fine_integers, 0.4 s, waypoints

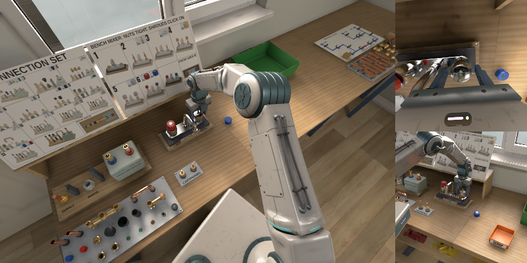R 387 550 84, 0 1 -100, 96 -27 0, 66. Base. Head 41 58. Camera -25 196 796, 40 35 -85, 66 -75 0
38658,54971,8420,-25037,-18883,-102,6595,0,0,0,7181,10116

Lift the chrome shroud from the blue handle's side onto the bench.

38620,54990,8439,-25012,-18902,-78,2595,-7,0,4,7164,10114
